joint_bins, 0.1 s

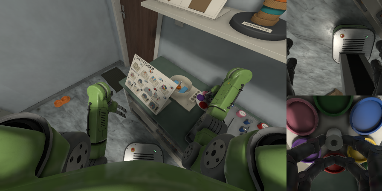R joints 34 4 62 48 118 149 -129, 470 -467 114, -1 -1 -100, -83 -55 1, 19, tips 19 -18 146, 18 18 146, -18 5 142, -18 -4 142. L joints 3 -64 90 90 111 159 -163, 325 211 129, 0 0 -100, 0 -100 0, 126, tips 18 74 147, 18 -74 147, -18 -74 147, -18 74 147. Torso joints 699. Base. Camera 101 3 731, 53 3 -85, 6 -100 0

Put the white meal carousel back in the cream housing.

118 132 128 125 126 130 131 9 128 128 128 128 128 128 128 128 128 128 128 128 128 128 128 128 128 128 128 255 128 128 128 128 128 128 128 128 128 128 128 128 128 128 128 128
